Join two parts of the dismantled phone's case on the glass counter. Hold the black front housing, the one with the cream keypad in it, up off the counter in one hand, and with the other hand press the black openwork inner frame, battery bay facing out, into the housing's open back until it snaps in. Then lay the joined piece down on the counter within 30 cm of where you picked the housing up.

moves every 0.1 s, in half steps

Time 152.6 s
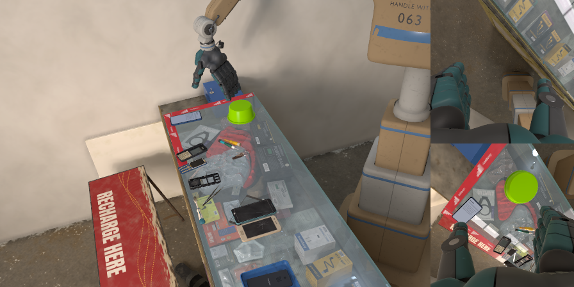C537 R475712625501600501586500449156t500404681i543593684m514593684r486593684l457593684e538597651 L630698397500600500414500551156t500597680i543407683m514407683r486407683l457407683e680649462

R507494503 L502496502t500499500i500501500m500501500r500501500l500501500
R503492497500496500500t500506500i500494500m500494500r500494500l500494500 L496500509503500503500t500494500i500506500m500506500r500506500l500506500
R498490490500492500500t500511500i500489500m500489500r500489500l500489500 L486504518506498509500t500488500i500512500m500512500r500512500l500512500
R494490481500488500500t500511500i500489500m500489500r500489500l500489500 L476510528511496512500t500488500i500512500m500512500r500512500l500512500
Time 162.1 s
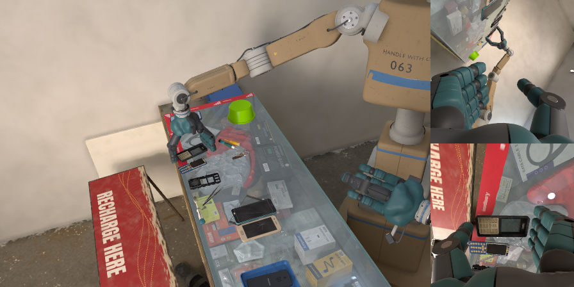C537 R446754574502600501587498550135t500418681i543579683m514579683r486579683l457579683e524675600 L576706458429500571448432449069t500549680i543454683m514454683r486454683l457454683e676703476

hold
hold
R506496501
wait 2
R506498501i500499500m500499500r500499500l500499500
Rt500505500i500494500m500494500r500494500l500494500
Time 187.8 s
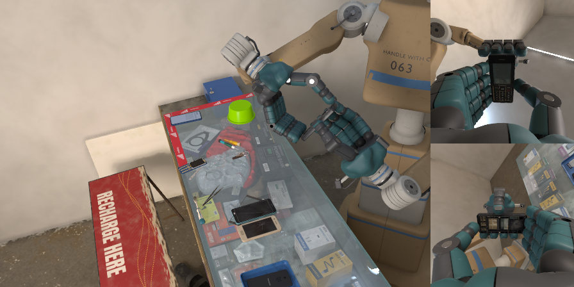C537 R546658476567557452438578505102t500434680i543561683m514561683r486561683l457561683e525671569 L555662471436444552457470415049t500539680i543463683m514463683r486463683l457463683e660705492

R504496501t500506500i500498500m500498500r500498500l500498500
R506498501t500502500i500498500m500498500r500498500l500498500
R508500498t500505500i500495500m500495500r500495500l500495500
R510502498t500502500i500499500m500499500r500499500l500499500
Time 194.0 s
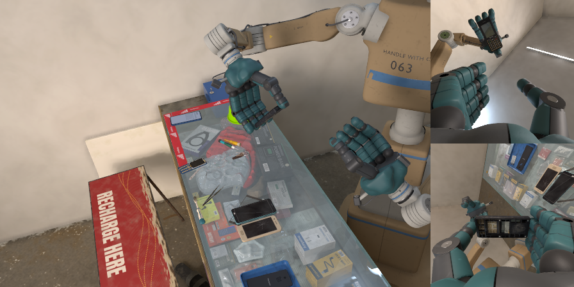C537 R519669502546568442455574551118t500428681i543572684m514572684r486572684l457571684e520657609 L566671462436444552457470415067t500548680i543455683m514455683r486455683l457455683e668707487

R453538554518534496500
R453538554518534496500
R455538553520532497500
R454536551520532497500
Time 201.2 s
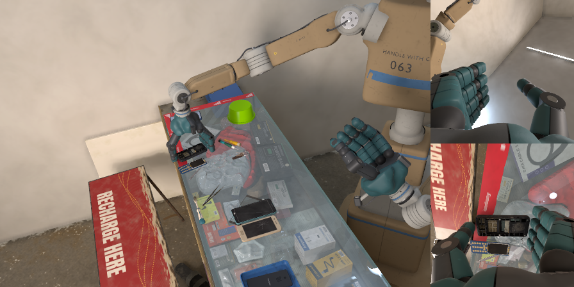C537 R445753574500600501587499549128t500423681i543576684m514576684r486576684l457576684e524675601 L566671462436444552457470415067t500548680i543455683m514455683r486455683l457455683e668707487

R507468503t500498500r500501500
R507452503r500501500
R506444501m500501500
R504438501t500499500
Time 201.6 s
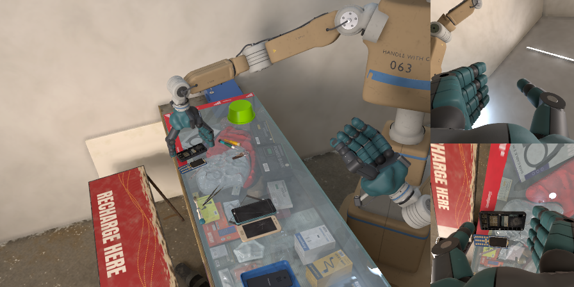C537 R446745574500600501587500549130t500421681i543577684m514576684r486577684l457577684e523672605 L566671462436444552457470415067t500548680i543455683m514455683r486455683l457455683e668707487

R504438501
R505444503
R507454503
R505462503
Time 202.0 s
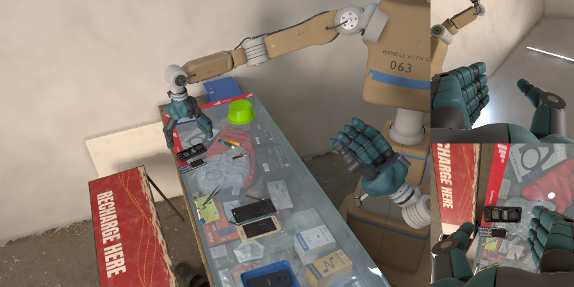C537 R445734574500600501587500549131t500420680i543577684m514577684r486577684l457577684e522667608 L566671462436444552457470415067t500548680i543455683m514455683r486455683l457455683e668707487

R507470503
R506482501
hold
hold
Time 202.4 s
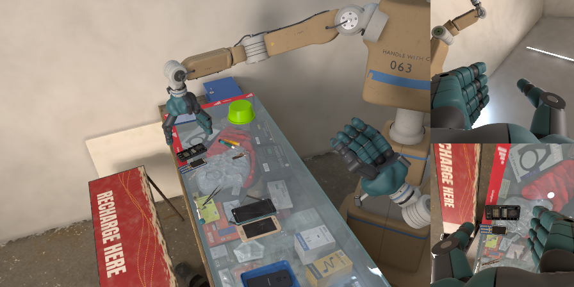C537 R446731574500600501587500549131t500420680i543577684m514577684r486577684l457577684e522666608 L566671462436444552457470415067t500548680i543455683m514455683r486455683l457455683e668707487

hold
R505494503
hold
hold
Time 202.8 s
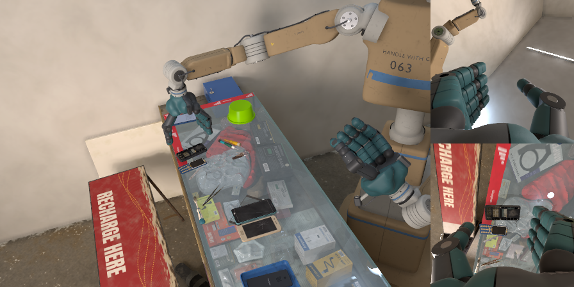C537 R445731574500600501587499549131t500420680i543577684m514577684r486577684l457577684e522666608 L566671462436444552457470415067t500548680i543455683m514455683r486455683l457455683e668707487

hold
hold
hold
hold
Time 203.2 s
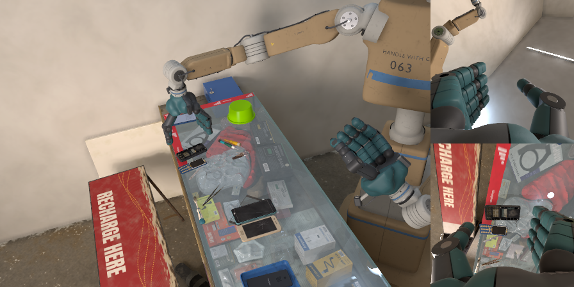C537 R445731574500600501587499549131t500420680i543577684m514577684r486577684l457577684e522666608 L566671462436444552457470415067t500548680i543455683m514455683r486455683l457455683e668707487

done
